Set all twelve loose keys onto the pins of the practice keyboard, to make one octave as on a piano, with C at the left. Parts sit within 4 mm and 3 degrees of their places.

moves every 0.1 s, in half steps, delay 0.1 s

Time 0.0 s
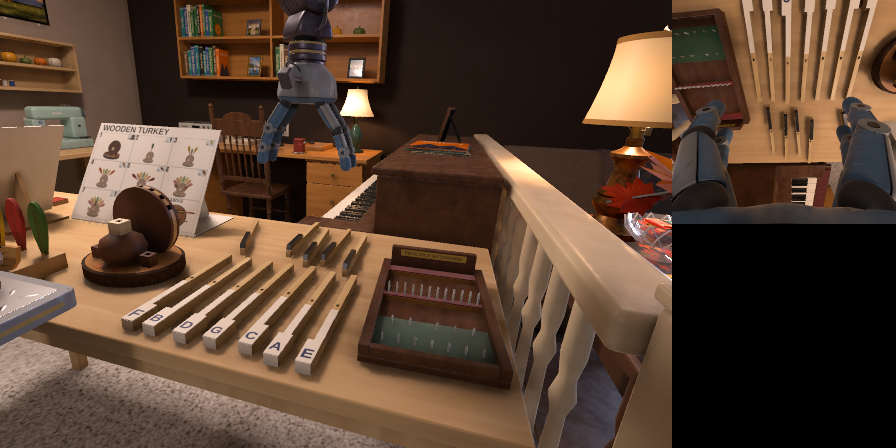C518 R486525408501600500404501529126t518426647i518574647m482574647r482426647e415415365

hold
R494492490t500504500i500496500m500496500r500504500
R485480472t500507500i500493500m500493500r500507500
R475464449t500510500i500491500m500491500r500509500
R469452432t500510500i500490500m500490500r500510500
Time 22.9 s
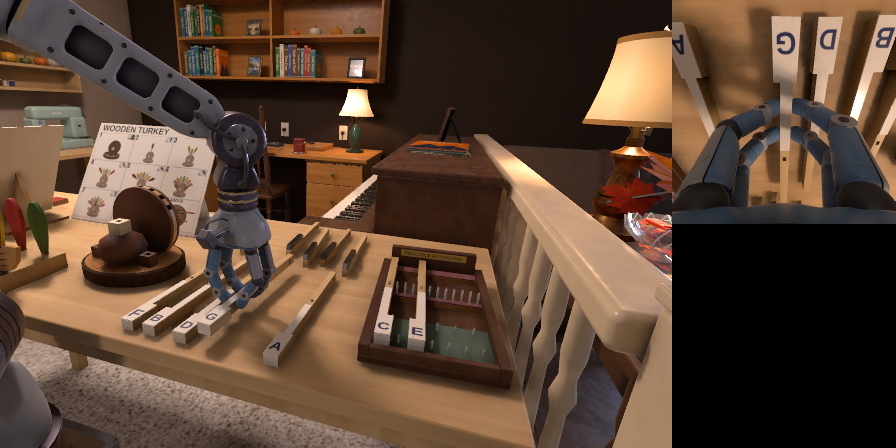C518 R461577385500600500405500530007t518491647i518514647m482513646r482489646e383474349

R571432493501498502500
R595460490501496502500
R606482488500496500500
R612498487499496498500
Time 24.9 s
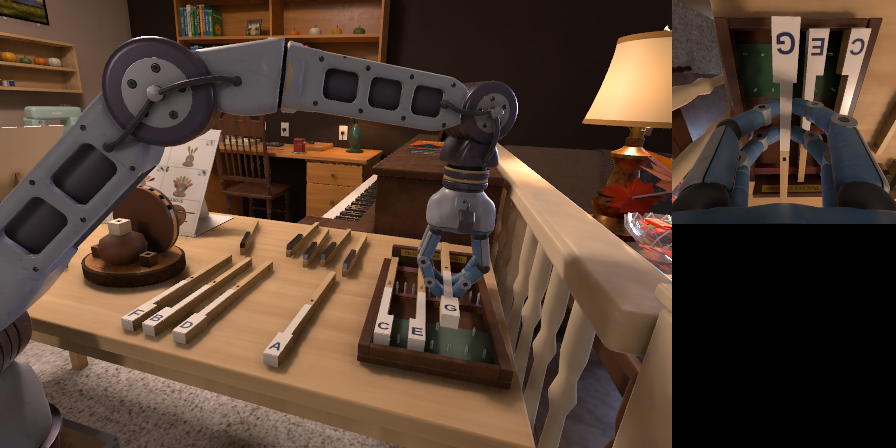C518 R543567376500600500402500522007t518491647i518514646m482513646r482489646e449502359

R504510500500498500500
R508520497500496500500
R508524497
R503518498
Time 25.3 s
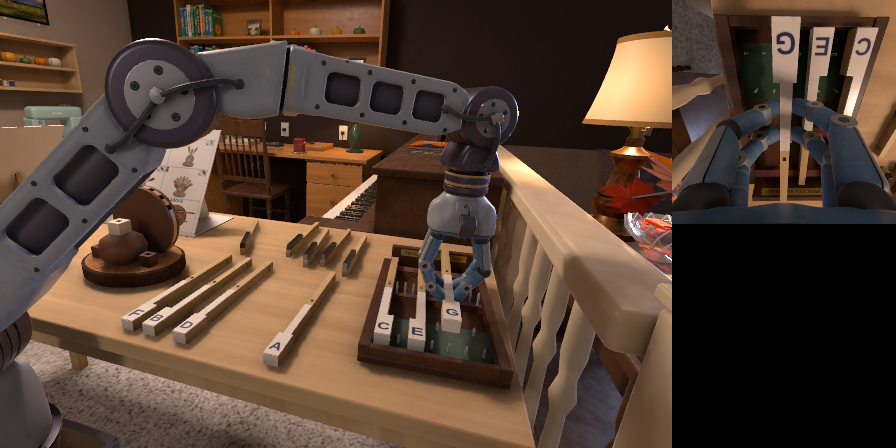C518 R543569376500600500402500521007t518491647i518514646m482513646r482489646e450503359

R500518500
R500518500t500512494i500482493r500515494
R500522500
R500524500
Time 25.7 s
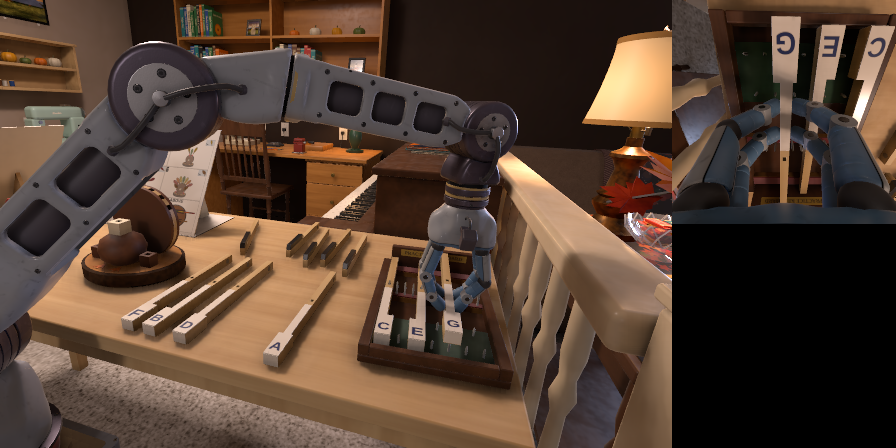C518 R544573376500600500402500520007t518491647i518514646m482512646r482489646e451503359

R500522500
R500516500
R500510500
hold
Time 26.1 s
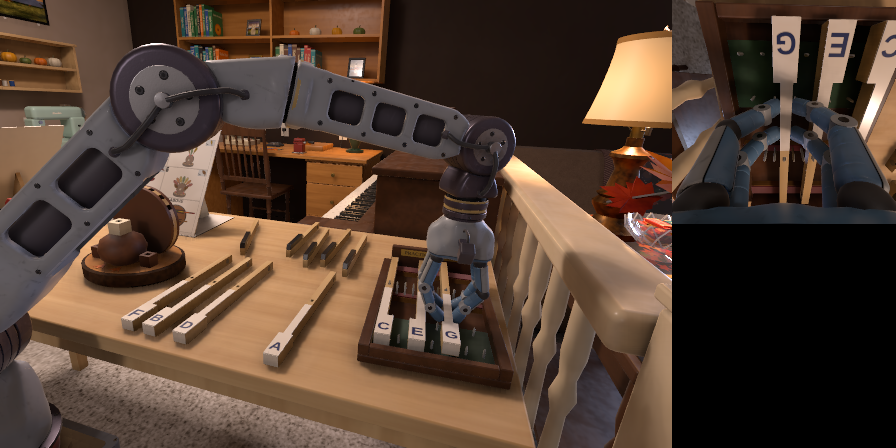C518 R544578376500600500402500520007t518491647i518514647m482513646r482489646e451504359

hold
Rt500508496i500487495m500487494r500511495
Rt500503499i500495499m500496499r500504499
R500502500t500499500i500501500m500501500r500499500
hold
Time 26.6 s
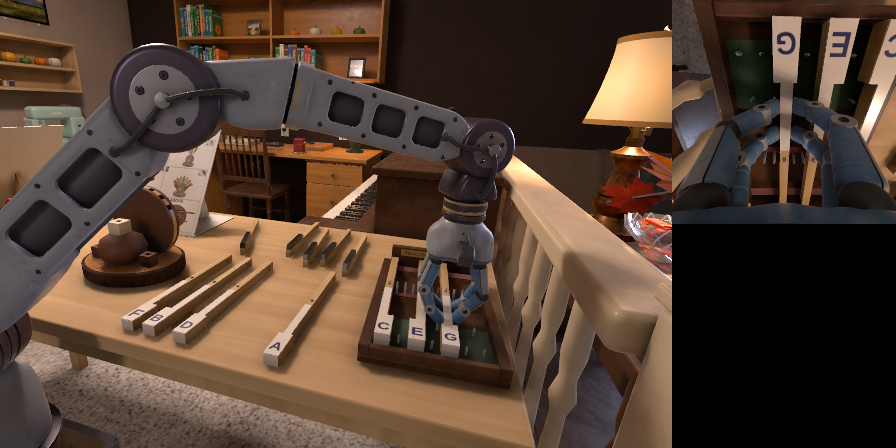C518 R544578376500600500402500520008t518491646i518514647m482513646r482489646e451504359

Rt500499500i500501500r500499500
Rt500498500i500501500m500501500
Rt500496500i500504500m500503500r500497500
Rt500491500i500506500m500505500r500495500
Rt500491501m500504500r500496500
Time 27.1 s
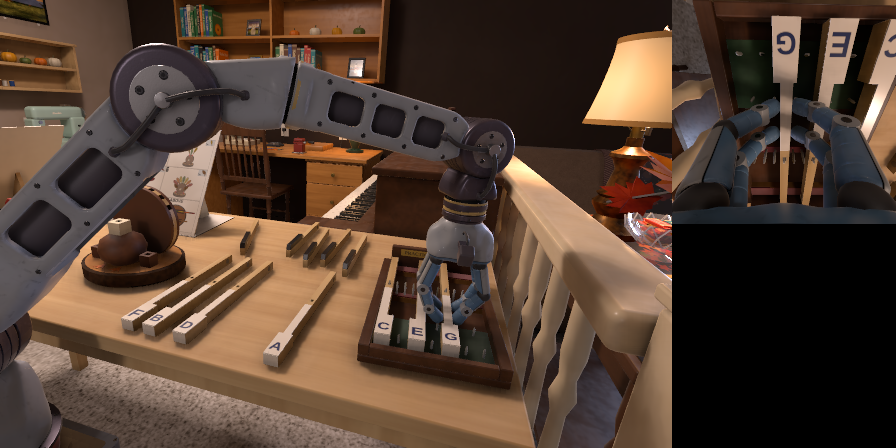C518 R544578376500600500402500520012t518488646i518516646m482516646r482486647e451504359

Rt500496500i500506501m500502500
Ri500506501
Rt500501500i500502501
Rm500502501
